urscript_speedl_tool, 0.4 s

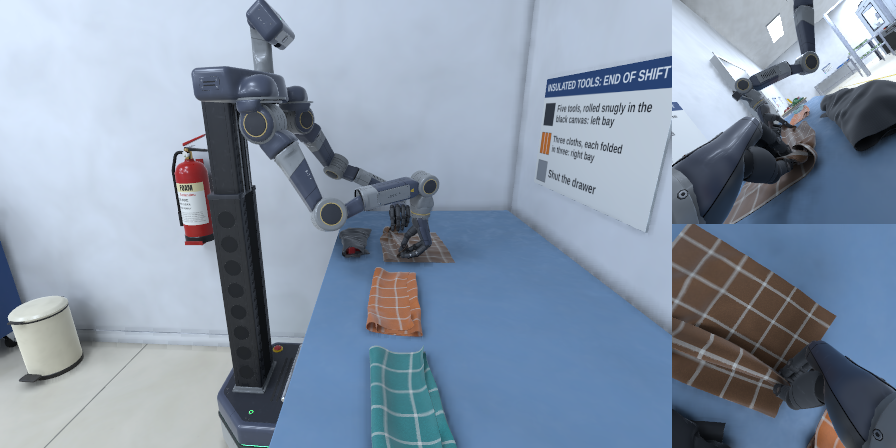R 203 435 1070, -65 74 18, 74 67 -8, 0, tips 17 40 124, 22 52 126, 4 48 126, -13 47 122, -27 49 109. L 211 434 1307, -10 75 -66, 11 66 74, 0, tips 14 -42 124, 23 -52 126, 3 -48 125, -13 -47 121, -28 -48 109. Base. Camera 1282, -1 30 95, 100 4 0

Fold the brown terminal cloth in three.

speedl(in_tool([0.000, 0.000, 0.000, 0.00, 0.00, 0.00]), a=5) # right
rq_move(255) # right
set_thumb([0.000, 0.000, 0.000]) # right
set_index([0.000, 0.000, 0.000]) # right
set_middle([0.000, 0.000, 0.000]) # right
set_ring([0.000, 0.000, 0.000]) # right
set_little([0.000, 0.000, 0.000]) # right
speedl(in_tool([-0.017, -0.002, -0.007, -0.04, 0.00, 0.00]), a=5) # left
rq_move(255) # left
set_thumb([0.000, 0.000, 0.000]) # left
set_index([0.000, 0.000, 0.000]) # left
set_middle([0.000, 0.000, 0.000]) # left
set_ring([0.000, 0.000, 0.000]) # left
set_little([0.000, 0.000, 0.000]) # left
set_base([0.000, 0.000, 0.000])
